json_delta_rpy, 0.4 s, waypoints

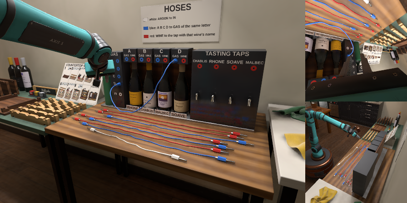R 774 164 247, 61 46 -64, -63 77 -5, 26. Camera 99 -403 427, 86 41 -32, 42 -91 -3

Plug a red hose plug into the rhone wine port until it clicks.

{"arm": {"position": {"x": 5.8, "y": 132.5, "z": -105.1}, "rotation": {"roll": -0.5, "pitch": -0.4, "yaw": 22.5}}}
